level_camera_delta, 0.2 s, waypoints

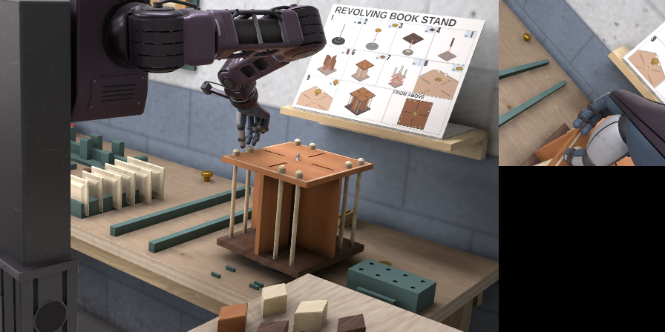R 22 426 1719, 0 100 0, 49 0 87, 25, tips 13 20 105, 20 58 106, 5 58 105, -8 34 55, -18 33 50. Base. Camera 696, 2 27 96, 100 -6 0

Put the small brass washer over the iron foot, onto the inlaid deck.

R499484500500500500499t500500500i500500500m500500500r500500499l500500500 B500500500
